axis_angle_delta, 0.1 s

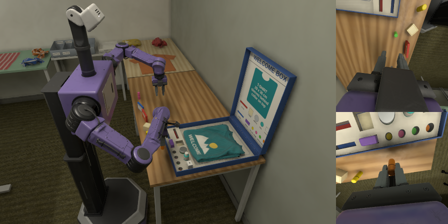R 390 -9 126, 0 0 -100, 24 -97 0, 21. L 371 321 261, 0 0 -100, -99 -16 0, 33. Base. Camera 428 -966 1056, 0 80 -59, 100 0 0

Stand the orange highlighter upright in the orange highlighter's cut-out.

right position: 3.3 -3.8 0.0; rotation: -0.84 -0.39 -0.37 0.2; gripper: 1.8
left position: 0.0 0.0 0.0
base: 0.0 0.0 0.0
